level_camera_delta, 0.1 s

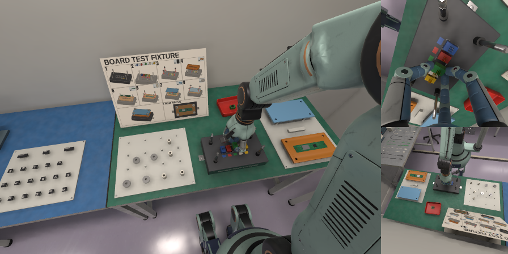R 171 566 314, 0 100 -1, -19 1 98, 17, tips 0 -32 148, 7 6 146, -8 6 146. Base. Head -10 56. Camera 643, 0 83 56, 100 0 0

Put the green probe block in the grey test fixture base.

R500508500500500500486t500510497i497493498m502494498 B500500500
